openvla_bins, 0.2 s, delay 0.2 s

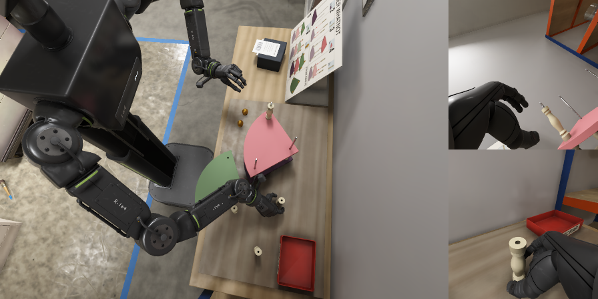R 205 199 863, 63 -3 78, 45 83 -33, 26, tips 13 13 105, 13 66 106, 6 36 62, -8 34 56, -18 33 50. L 60 -232 854, 77 63 10, -22 11 97, 40, tips 13 -13 105, 20 -66 105, 5 -66 106, -9 -34 55, -18 -33 50. Base. Camera 941, -8 -34 -94

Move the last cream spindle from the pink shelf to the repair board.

113 116 93 129 126 118 81 128 128 128 128 128 128 128 128 128 128 128 128 128 128 128 128 128 128 128 128 128 126 128 128 128 128 128 128 128 128 128 128 128 128 128 128 128 128 128 128
